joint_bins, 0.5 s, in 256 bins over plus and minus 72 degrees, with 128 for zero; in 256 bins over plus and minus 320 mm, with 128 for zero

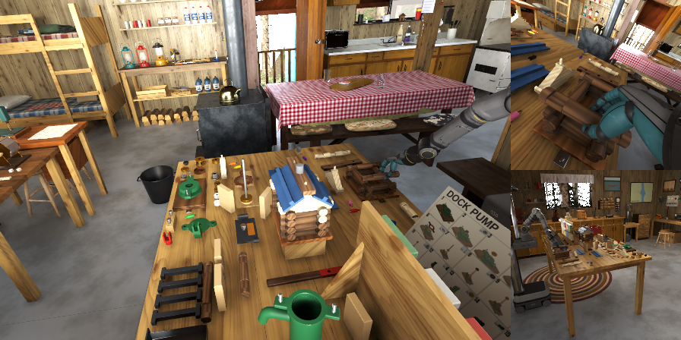R joints 12 35 -35 118 -9 -8 72, 395 -357 902, 40 1 -92, 1 -100 0, 22, tips 12 22 104, 18 56 105, 4 56 105. Torso joints 578. Base. Camera 1006 612 1545, -6 -87 -49, -99 11 -6

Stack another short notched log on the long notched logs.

128 132 128 128 130 124 129 22 128 128 128 128 128 128 128 128 128 128 128 128 128
